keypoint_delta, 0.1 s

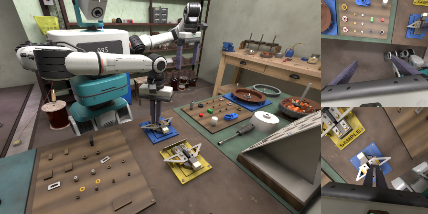R -12 402 541, 0 100 -1, -97 0 25, 10. L 154 226 842, 0 100 0, -74 0 -68, 128. Base. Camera 444, 1 52 85, 100 -2 0

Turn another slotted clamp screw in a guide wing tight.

R501499500511500485491500515 L500500500 B500500500
